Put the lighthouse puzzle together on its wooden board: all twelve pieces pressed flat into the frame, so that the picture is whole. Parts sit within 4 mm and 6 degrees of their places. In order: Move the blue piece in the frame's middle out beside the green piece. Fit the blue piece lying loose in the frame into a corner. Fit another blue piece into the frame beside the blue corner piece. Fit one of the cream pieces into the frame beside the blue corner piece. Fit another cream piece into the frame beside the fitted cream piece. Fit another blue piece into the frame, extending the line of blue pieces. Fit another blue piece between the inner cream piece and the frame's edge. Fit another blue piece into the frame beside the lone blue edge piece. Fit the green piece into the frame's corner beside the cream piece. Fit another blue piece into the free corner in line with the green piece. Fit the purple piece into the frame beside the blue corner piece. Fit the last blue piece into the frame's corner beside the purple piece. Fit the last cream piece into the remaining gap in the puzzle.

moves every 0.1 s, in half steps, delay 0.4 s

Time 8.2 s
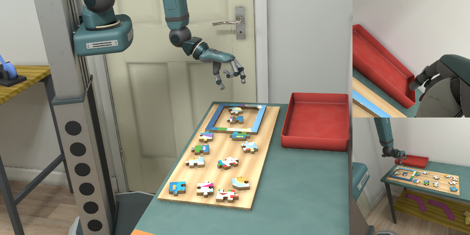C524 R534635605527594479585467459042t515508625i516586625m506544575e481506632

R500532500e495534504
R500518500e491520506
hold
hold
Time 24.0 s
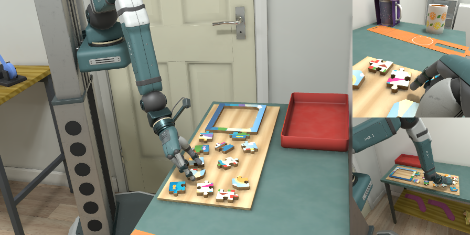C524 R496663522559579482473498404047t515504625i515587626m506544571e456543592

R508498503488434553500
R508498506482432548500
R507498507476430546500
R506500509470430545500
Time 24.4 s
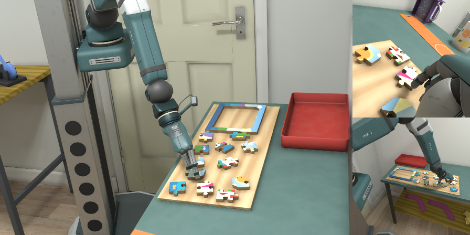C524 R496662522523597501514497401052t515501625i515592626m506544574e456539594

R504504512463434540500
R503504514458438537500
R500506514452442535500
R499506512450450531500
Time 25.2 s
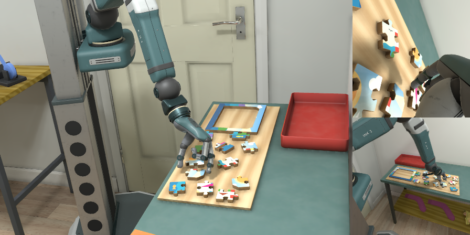C524 R496662524477585453589498454052t515501625i515592626m506544574e460538597

hold
hold
R502508501496498502500t500504500i501496500
R501516503491494503500
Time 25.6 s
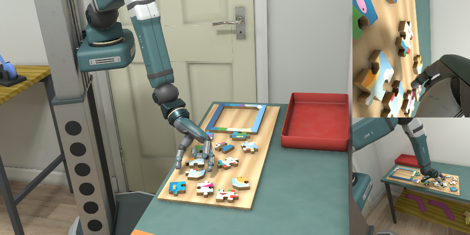C524 R496662524478573435594499467052t515501625i515592626m506544574e462540596

R501522503t499504500i500496500
R500522500t500504500i500496500
R500512500t500504500i500495500
R500504500t500504500
Rt500504500i500495500
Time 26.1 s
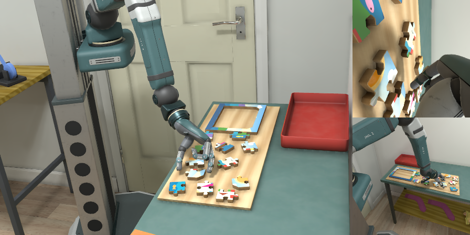C524 R496663524479571433595499469048t515504625i515589626m506544574e463542596

Rt500504500i500495500
R501498498511506495500i500495500
R501496496524516490500t500504500i500495500
R500494493541532479500i500495500
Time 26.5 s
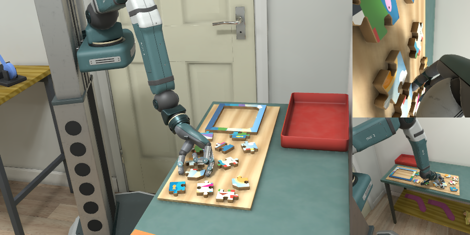C524 R496666524479570432595499469041t515508625i515584626m506544574e463545595

R500494493552546473500t501502500i500497500
R501494491554556467500m500500498
R500496493548560465500m500500497
R501496496535550470500t503504500i500496500m500500497
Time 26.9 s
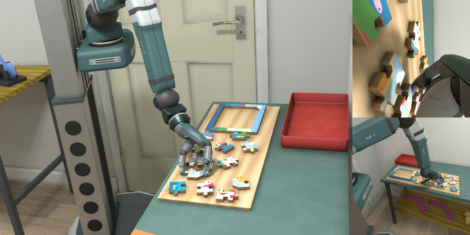C524 R496666524478576438594498465036t515511624i515579626m506544574e463544595

R499498497522536479500m500500497
R501500498510518490500
hold
R500500500
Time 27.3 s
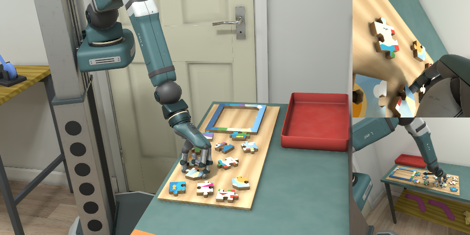C524 R496666524482596477574498433035t513511624i515579626m506544572e460541595

R500500500500500500500
hold
hold
Rt499503500i500497500
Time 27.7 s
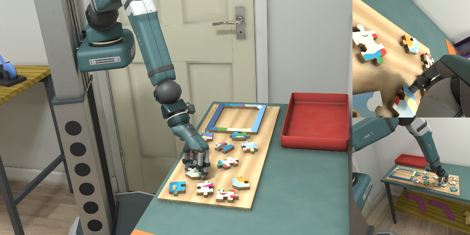C524 R497666524489599489562499422035t516511624i515578626m506544570e459541595

Rt500501500i500499500
R500498500t500499500i500501500
Rt500497500i500503500
Rt500497500
hold
Rt500501500i500503500m500500502
Rt500502500m500500503
Rm500500504
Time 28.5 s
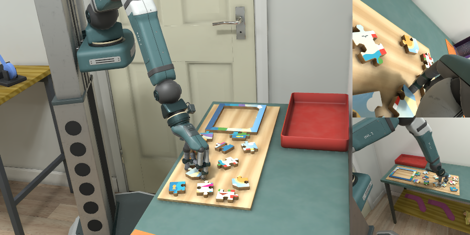C524 R497666524489599489562499421037t515510624i515580626m506544570e459541595

hold
hold
Rt500504500i501497500m500500501
R500502500
Rt500504500
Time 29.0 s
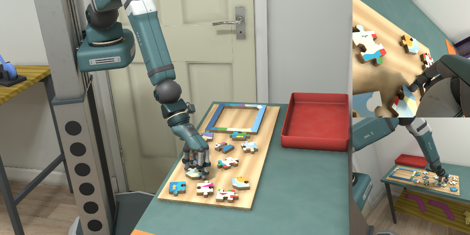C524 R497666524489599489562499421039t515510625i515583626m506544572e459541595

Rt500504500i500496500
Rt500502500i500498500
Rm500500498
R500498500t500503499i500497499m500500497
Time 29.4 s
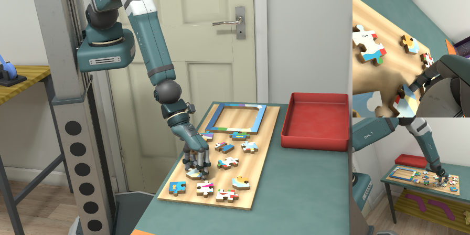C524 R497666524489599489562499421035t515512625i516581626m506544574e459541595

R500494500
R500484500m500500497
R501474503t500504500
R507472514497498498500
R521472533489494495500
R537478559484488492500
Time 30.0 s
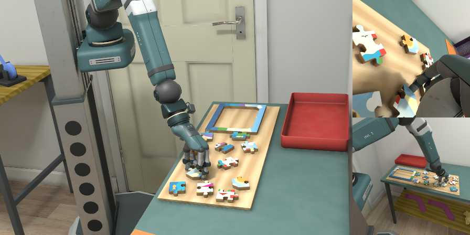C524 R497665524489599489562499421034t515513624i515580625m506544572e459541595

R552480584479484488500
R561484602477480487500
R565486607479478488500
R570490608487476491500
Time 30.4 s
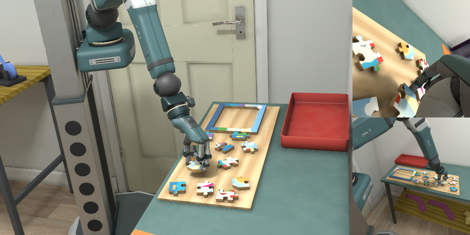C524 R498660527491599486563495423034t515513624i515581625m506544570e460536598

R571496606493476496500
R571502606500474500500
R573506605505474506500
R575510604511474512500
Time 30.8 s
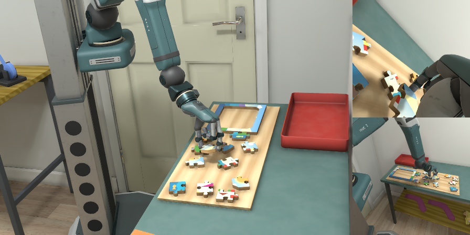C524 R510656545502596470572478434034t515513624i515581625m506544570e466530605

R575516604515474517500
R570520596516476518500
R564522584515478520500
R547520563512484515500
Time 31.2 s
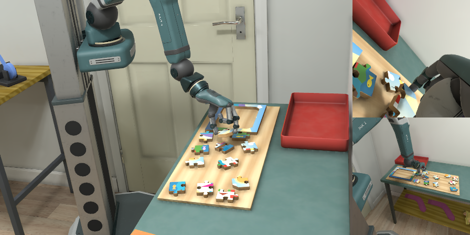C524 R524656566507595470582477448034t515513624i515581625m506544570e475528614

R527514538508490510500
R512508518
hold
hold
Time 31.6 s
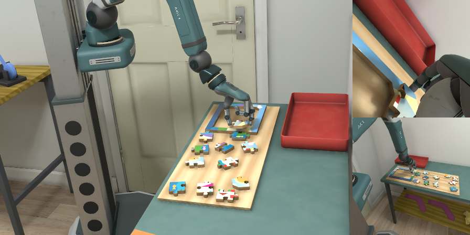C524 R538660585499598480592493462034t515513624i515581625m506544570e482529623

hold
hold
R500502500
R499504502
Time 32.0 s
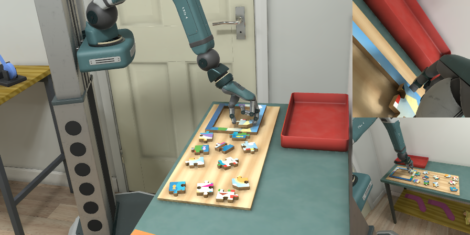C524 R541662590495598483594499466034t515513624i515581625m506544570e485530625

R499506502
R499506502
R500504500
R500502500
hold
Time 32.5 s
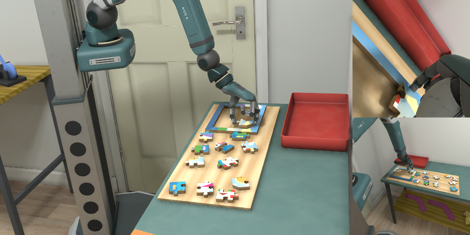C524 R541663591496599483594498466034t515513624i515581625m506544570e485530625

hold
Rt499502500i500498500
R500500500t500500499i501500500
R500498500t500498500i500502500
R500496500t500496500i500505500
R500486500t500494500i499506500m500500501
R497478501t500495500i500505500m500500503
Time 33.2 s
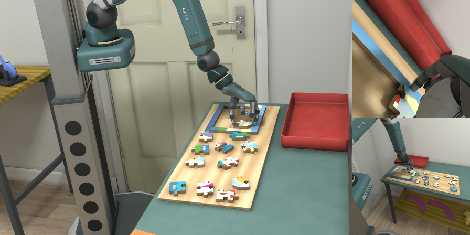C524 R541663591496599483594498466034t515513624i515581625m506544570e485531625

R479478505504502505500i500502500
R464484510508502513500m500500503
R463494511508502513500m500500502
R470502509506502509500
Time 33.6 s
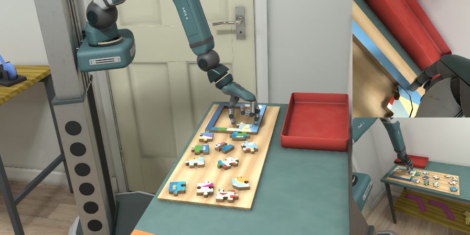C524 R541663591496599483594498466038t515511624i515584625m506544570e485530625

R483512503504502505500
R494516501
R500520500
R500518500
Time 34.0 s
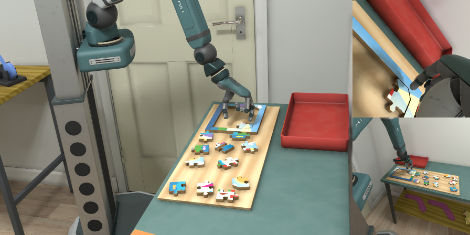C524 R535659593490599487593505465044t515506624i515587625m506544573e482525626

hold
hold
R498494499
R498484499
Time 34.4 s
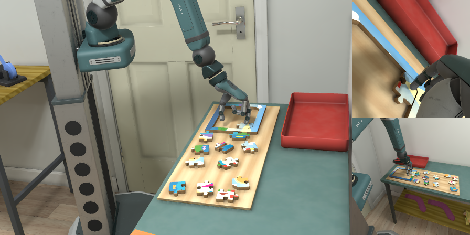C524 R533662594487599489593508464044t515506624i515587625m506544574e482526626

R499484497
hold
R500498500
hold
